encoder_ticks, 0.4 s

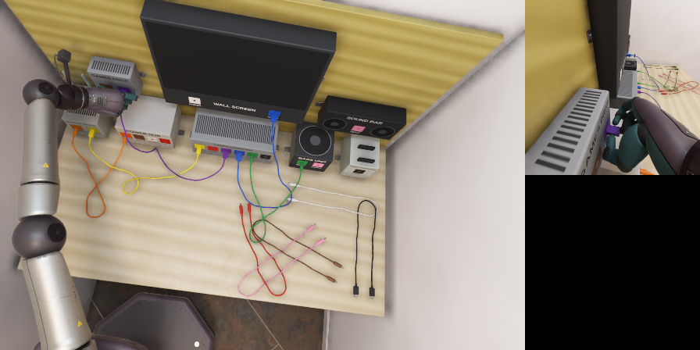R joints -24 75 -26 16 -24 78 131, 829 117 210, 59 -7 -80, -10 -100 1, 9, tips 17 30 106, 18 65 108, 7 43 71, -10 41 61, -22 40 55. Torso joints 620. Base. Camera 310 -265 1158, 33 -6 -94, 12 -99 11
1770,2901,1749,2234,1771,2939,3536,9,17,30,106,18,65,108,7,43,71,-10,41,61,-22,40,55,620,0,0,2048

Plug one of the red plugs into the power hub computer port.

1693,2750,1734,2504,1754,2849,3566,11,18,29,106,18,65,108,7,44,73,-10,40,65,-21,40,59,620,0,0,2048
